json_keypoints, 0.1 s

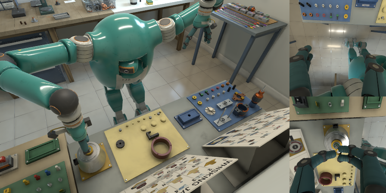R 482 -347 135, 0 -1 -100, -100 -2 0, 3, tips 0 -12 129, 12 9 131, -12 8 131. L 259 314 274, 0 0 -100, 0 -100 0, 126, tips 0 75 145, 12 -74 147, -12 -74 147. Base. Camera 849 -295 709, -61 32 -72, 46 89 1
{"right": {"points": [482.5, -346.8, 255.4, 493.5, -347.1, 135.3, 470.6, -347.6, 135.4], "thumb": [0.0, -11.7, 129.5], "index": [11.5, 8.9, 131.3], "middle": [-11.5, 7.7, 130.7]}, "left": {"points": [259.2, 313.6, 394.1, 258.8, 240.7, 274.1, 258.6, 386.8, 274.1], "thumb": [0.0, 75.1, 145.4], "index": [11.5, -74.0, 146.6], "middle": [-11.5, -74.0, 146.6]}, "base": [0.0, 0.0, 0.000]}

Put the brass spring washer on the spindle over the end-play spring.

{"right": {"points": [486.2, -343.5, 245.6, 495.7, -346.4, 125.6, 475.5, -346.8, 125.7], "thumb": [0.0, -10.0, 128.5], "index": [11.5, 6.0, 130.0], "middle": [-11.5, 7.0, 129.8]}, "left": {"points": [259.1, 313.7, 394.2, 258.7, 240.7, 274.2, 258.5, 386.8, 274.3]}}
